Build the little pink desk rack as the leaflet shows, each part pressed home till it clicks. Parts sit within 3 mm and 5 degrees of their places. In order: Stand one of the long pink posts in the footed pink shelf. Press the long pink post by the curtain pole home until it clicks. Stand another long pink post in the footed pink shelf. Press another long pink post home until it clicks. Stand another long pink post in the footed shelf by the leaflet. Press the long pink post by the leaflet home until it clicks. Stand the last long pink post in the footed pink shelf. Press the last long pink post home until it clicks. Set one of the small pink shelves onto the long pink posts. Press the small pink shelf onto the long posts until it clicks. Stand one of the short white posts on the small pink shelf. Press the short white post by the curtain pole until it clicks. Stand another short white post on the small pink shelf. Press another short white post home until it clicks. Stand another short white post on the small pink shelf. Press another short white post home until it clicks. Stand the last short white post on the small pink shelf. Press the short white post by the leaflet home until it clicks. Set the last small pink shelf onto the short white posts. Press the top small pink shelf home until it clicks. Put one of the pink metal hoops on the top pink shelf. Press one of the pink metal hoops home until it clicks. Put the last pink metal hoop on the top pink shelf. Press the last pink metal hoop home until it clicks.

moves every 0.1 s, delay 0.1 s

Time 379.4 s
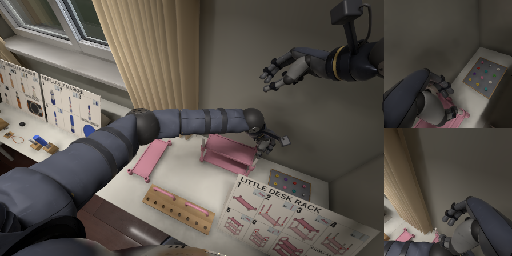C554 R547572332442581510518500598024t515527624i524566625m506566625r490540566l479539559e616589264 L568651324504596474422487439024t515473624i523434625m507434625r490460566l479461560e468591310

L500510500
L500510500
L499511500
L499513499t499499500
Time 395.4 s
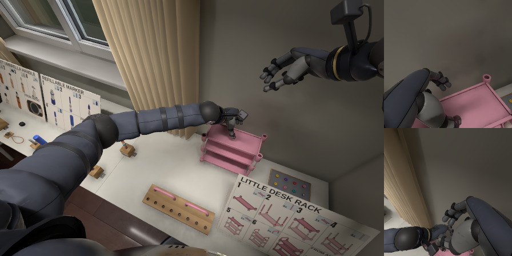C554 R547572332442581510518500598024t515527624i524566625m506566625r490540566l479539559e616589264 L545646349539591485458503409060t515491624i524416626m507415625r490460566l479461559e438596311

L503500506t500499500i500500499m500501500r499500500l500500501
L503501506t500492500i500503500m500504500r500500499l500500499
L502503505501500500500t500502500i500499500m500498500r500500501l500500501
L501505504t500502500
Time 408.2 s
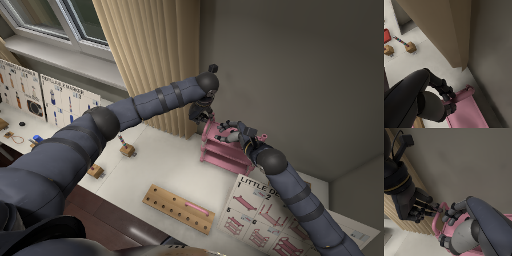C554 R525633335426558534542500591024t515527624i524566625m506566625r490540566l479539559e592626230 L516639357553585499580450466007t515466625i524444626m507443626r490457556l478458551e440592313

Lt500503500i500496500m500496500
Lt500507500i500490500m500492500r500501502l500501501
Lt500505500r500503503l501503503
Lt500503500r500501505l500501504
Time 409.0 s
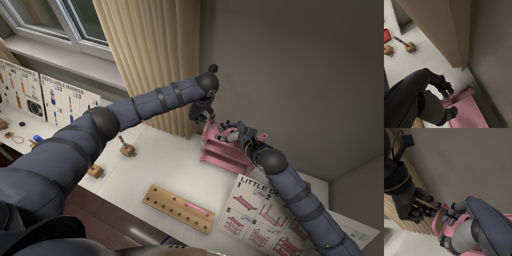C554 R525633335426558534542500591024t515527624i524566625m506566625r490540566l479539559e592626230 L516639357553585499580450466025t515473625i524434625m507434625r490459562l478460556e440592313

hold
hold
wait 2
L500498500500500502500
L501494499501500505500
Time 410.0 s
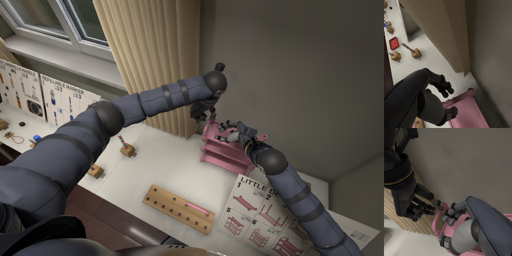C554 R525633335426558534542500591024t515527624i524566625m506566625r490540566l479539559e592626230 L516636357542591503585462463025t515473625i524434625m507434625r490460566l479461559e444588315

L495496502506500514500
L494500502505500511500
L495504502503500507500
L498509500501500503500
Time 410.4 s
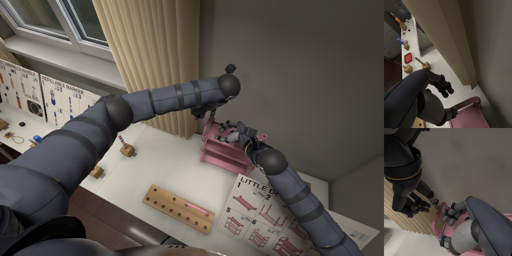C554 R525633335426558534542500591024t515527624i524566625m506566625r490540566l479539559e592626230 L514634358523597511591483461025t515473625i524434625m507434625r490460566l479461559e451585317

L500512499
L500511500
L500510500
L500511499
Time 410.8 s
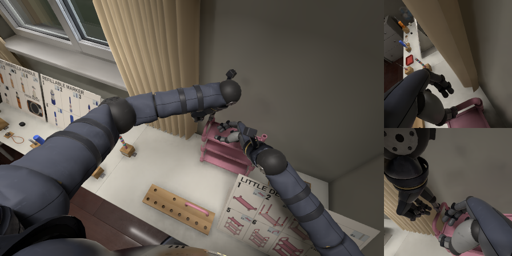C554 R525633335426558534542500591024t515527624i524566625m506566625r490540566l479539559e592626230 L513638359520597512591486461025t515473625i524434625m507434625r490460566l479461559e452586316

L499512500t500499500
hold
Lt499500500
hold
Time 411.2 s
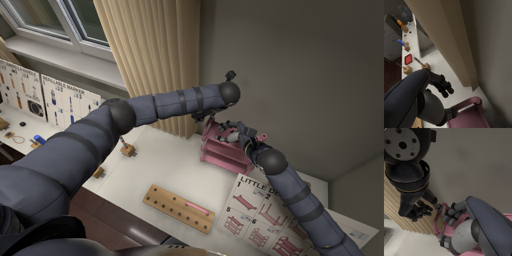C554 R525633336426558534542500591024t515527624i524566625m506566625r490540566l479539559e592626231 L514639359521597513591485461024t516473624i524434625m507434625r490460566l479461559e452587317

L499510501
R498500497499500499500 L499505501t499499500
R495500489498500498500 L499495501e500494503
R490500478496499495500 L497485499501502501500
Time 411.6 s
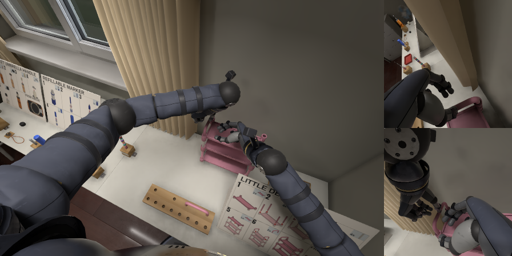C554 R524633334426559534542500591024t515527624i524566625m506566625r490540566l479539559e592627229 L514639359521597512591485461024t515473624i524434625m507434625r490460566l479461559e452586317

R486499466494499493500 L494477496503506499500
R482497456494499491500 L490476491505511497500
R479497451493499490500 L485480487507514496500
R478499450492498489500e486506488 L484484486508516495500t501500500
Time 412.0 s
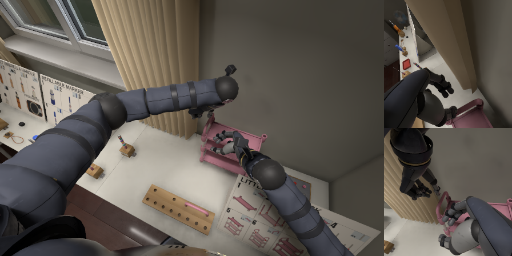C554 R519632320432567529541503591024t515527624i524566625m506566625r490540566l479539559e589628224 L511631357524596514587485452024t514472624i524434625m507434625r490460566l479461559e445583317

R478502451492498489500e484506490 L484487488508517495500
R479508453491498488500e480507490 L485487488507518495500
R480518456490498487500e477507489 L485486488507517495500
R483530463489498486500e480505490 L484486487508517495500
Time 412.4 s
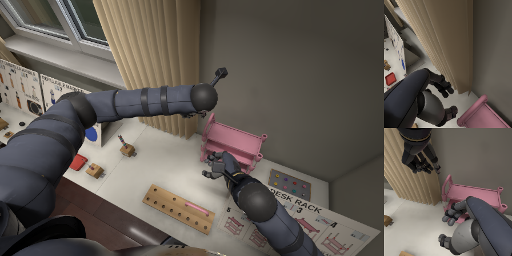C554 R510635297445582517540508591024t515527624i524566625m506566625r490540566l479539559e580632217 L504623350536591518568487428024t515472624i524434625m507434625r490460566l479461559e423581315

R487541473490498486500e485504493 L484486487508517495500
R491549484491498487500e490503497 L485486488508517495500
R495552494491498488500e492502501 L485487489508517495500
R498553499492498489500e492501504 L486488489507516496500
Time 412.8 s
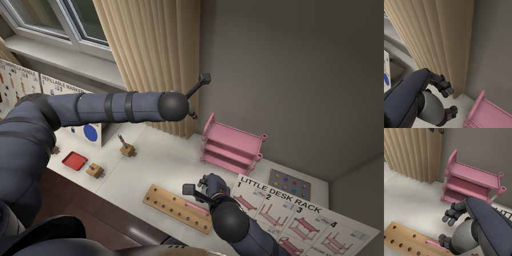C554 R506654286463593503540513591024t515527624i524566625m506566625r490540566l479539559e575633216 L498617345547586518547493412024t515472624i524434625m507434625r490460566l479461559e405577309

R498554501493498489500e491502506 L487489490506515496500
R499551501493499490500e489503508 L489490491505512496500
R499546501494499491500e489503508 L492492494504509497500
R499537500495499493500e489502507 L496496497503506498500
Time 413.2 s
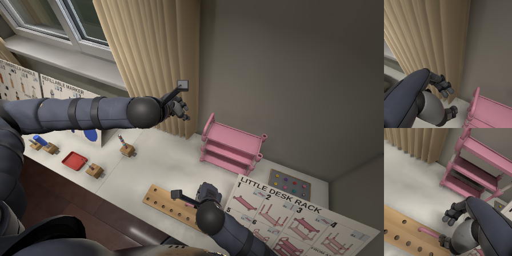C554 R506676286478597492540517590024t515527624i524566625m506566625r490540566l479539559e570634219 L493612341556582515529499404024t515472624i524434625m507434625r490460566l479461559e393574301

R500527500496499495500e491501506 L499498499
R500515501498500497500e494501504
R500506500 L500500500
hold
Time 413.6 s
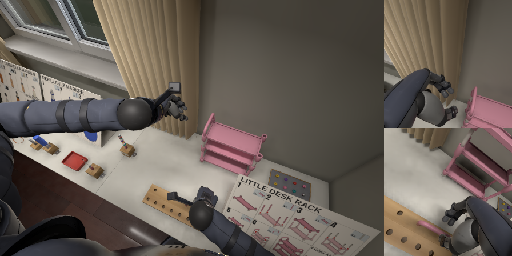C554 R505686286484598487540518590024t515527624i524566625m506566625r490540566l479539559e568635220 L492611340557581515525500403024t515472624i524434625m507434625r490460566l479461559e391574299

hold
hold
R500507500
R499514500
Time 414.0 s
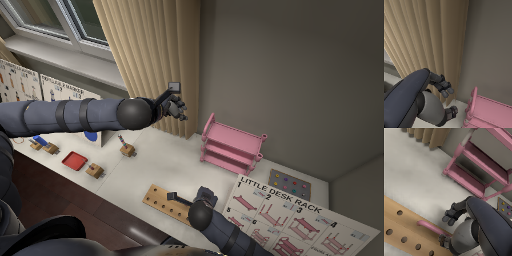C554 R505687286484598488541518590024t515527624i524566625m506566625r490540566l479539559e568635220 L492611340557581515525500403024t515472624i524434625m507434625r490460566l479461559e391574299

R499517499
R499517499
R499515499500499500500
R499512499
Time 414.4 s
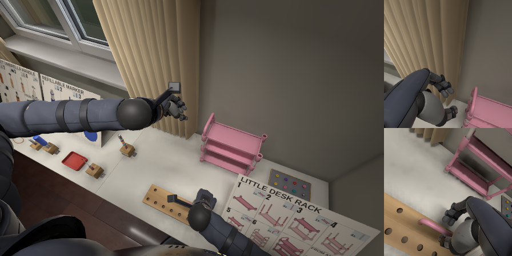C554 R505693286484598487541518590024t515527624i524566625m506566625r490540566l479539559e567635220 L492611340557581515525500403024t515472624i524434625m507434625r490460566l479461559e391574299

R499507500
hold
R500500500
Rt500503500i500497500m500496500
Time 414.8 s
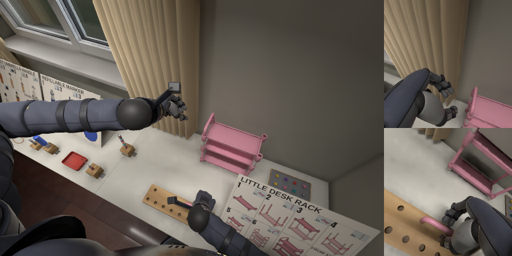C554 R505697286484598487540518590024t515527624i524566625m506566625r490540566l479539559e566635220 L492611340557581515525500403024t515472624i524434625m507434625r490460566l479461559e391574299

Rt500504500i500496500
Ri500496500m500496500
Rt500503500i500496500m500495500
Rt500503500i500496500
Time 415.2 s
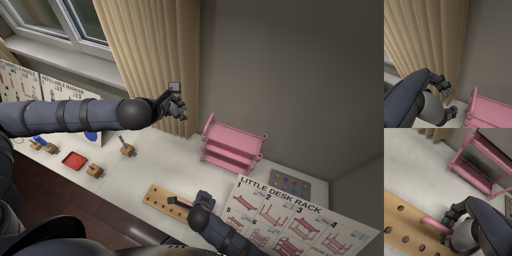C554 R505697286484598487540518590016t515531624i524562625m506562625r490540566l479539559e566635220 L492611340557581515525500403024t515472624i524434625m507434625r490460566l479461559e391574299

Ri500496500m500495500
Rt500503500i500496500m500495500
Rt500501500i500496500m500498500
Rt500499500i500495500m500501500
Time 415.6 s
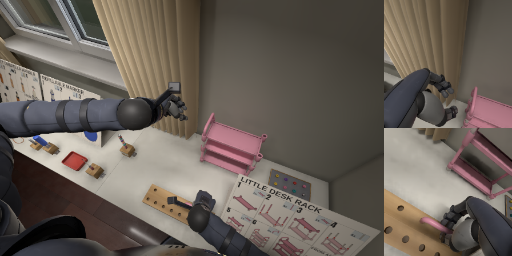C554 R505697286484598487540518590010t515532624i524557625m506557626r490540566l479539559e566635220 L492611340557581515525500403024t515472624i524434625m507434625r490460566l479461559e391574299

Ri500497500
Rt501506499i499499499m500497499r500500499
Rt501513497i499498499m500494498r500500497l500501498
Rt501516496i499496498m500492497l501500497
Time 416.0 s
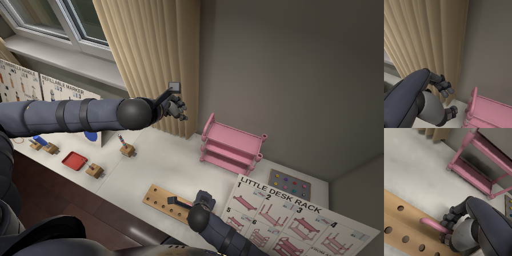C554 R505697286484598487540518590009t515532624i524556625m506556625r490540566l479539559e566635220 L492611340557581515525500403024t515472624i524434625m507434625r490460566l479461559e391574299

Rt501513496i499494498r500500497l501501497
Ri499493497r500500497l501501497
Rm499492497
Rr500500497l500500498
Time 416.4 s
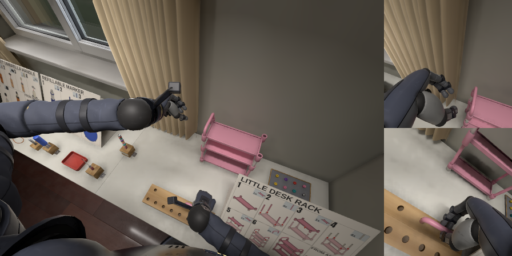C554 R505697286484598487540518590007t515534624i524556625m506556625r491540562l479540555e566635220 L492611340557581515525500403024t515472624i524434625m507434625r490460566l479461559e391574299

R500499500t501513496i498494498r500500497l500500498 L501500500
R501491500 L504503500500503500500
R501480501500499500500m500494497r499501497l500501498e505499503 L509506500500506500500
R502472502500498500500 L514510501500509499500
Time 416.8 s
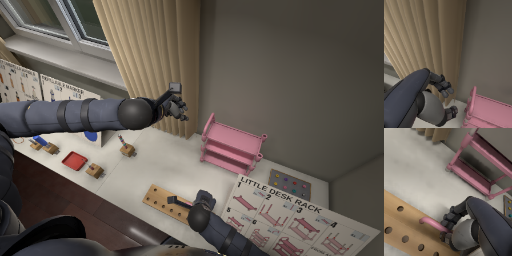C554 R505693286484598487539518590007t515533624i523556625m506555626r490540558l479540553e567635220 L494613340558581512521500402024t515472624i524434625m507434625r490460566l479461559e392574300

R505467504500496500500 L518513502500512499500
R510462508500492500500r500501499l500501499 L522516502500514499500
R514457512500487500500e521495517 L524517501500515499500e510503507
R516453516500483500500e525493524 L522515501500514499500e509501507
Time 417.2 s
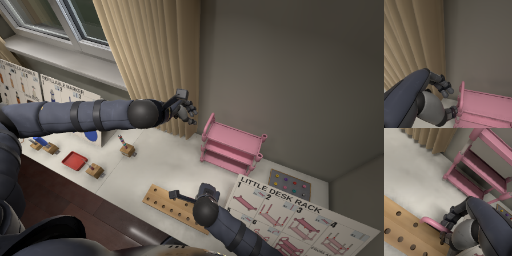C554 R509676289486598486529518594007t515533624i523556625m506555626r490541557l478542551e574634224 L503619341560580501501500400024t515472624i524434625m507434625r490460566l479461559e395576302

R517451518500481500500m500493497r500502499e524491528 L519512502500512499500e509501506
R516450519499481500500e522490531 L513510502500509499500
R516450519499481500500e520488533 L509506501500506499500
R516450518500481500500e519485534
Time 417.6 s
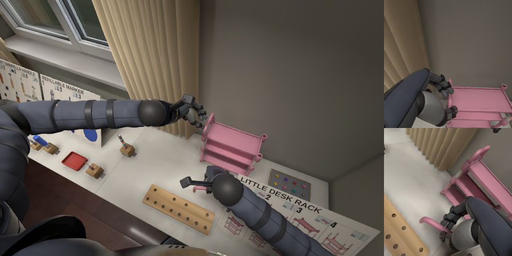C554 R516655296491598482501518598007t515533624i523556625m507555626r490543556l478542551e583629236 L509624341561579492487500401024t515472624i524434625m507434625r490460566l479461559e398577304

R516450518500481500500
R518451518499482500500
R521452518499482500500
R525456519500481500500
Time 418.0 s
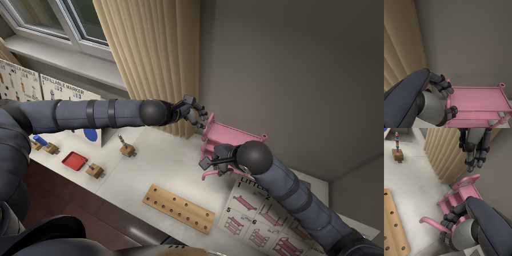C554 R524634304496598481474518595007t515533624i523556625m507555626r490543556l478542551e591621251 L510624341561579492486500401024t515472624i524434625m507434625r490460566l479461559e398577304

R529460520500481501500
R535469520499481501500
R540478521499481500500
R543487524500481500500
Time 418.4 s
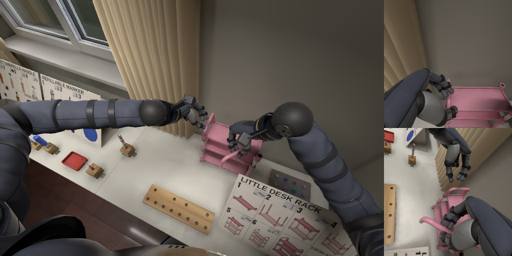C554 R539620313502598480448518583007t515533624i523556625m507555626r490543556l478542551e602611258 L510624341561579492486500401024t515472624i524434625m507434625r490460566l479461559e398577304

R545493527500481501500i499495498m499493496
R545498529500481500500
R543502530500481500500
R539508529500481500500 L500501500
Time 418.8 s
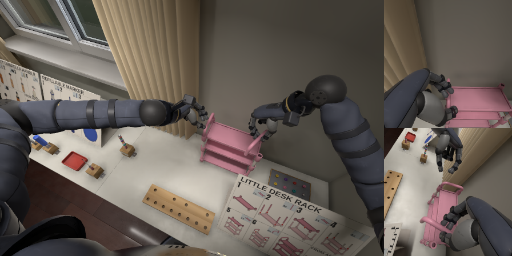C554 R558619325507598481426518565007t515533624i523556625m507555625r490543556l478542551e609603260 L510624341561579492487500401024t515472624i524434625m507434625r490460566l479461559e398577304

R534515524500481500500
R523524516500483500500
R512529509501486500500
R504527503501491499500
